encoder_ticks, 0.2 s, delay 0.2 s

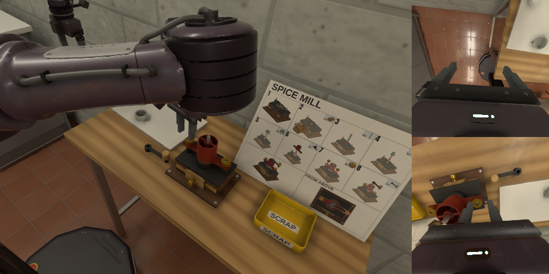R joints 107 56 -116 110 -75 5 149, 447 -266 144, 0 1 -100, 12 99 1, 35. L joints 124 53 -126 110 -77 16 142, 456 271 213, 0 0 -100, 0 -100 0, 110. Torso joints 813. Base. Camera 41 -599 625, 61 39 -69, 59 -80 7
3266,2689,723,3298,1195,2100,3743,35,3463,2652,619,3299,1177,2233,3669,110,813,0,0,2048

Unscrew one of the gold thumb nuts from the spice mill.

3234,2702,738,3276,1195,2085,3902,35,3464,2653,619,3300,1177,2233,3669,110,813,0,0,2048
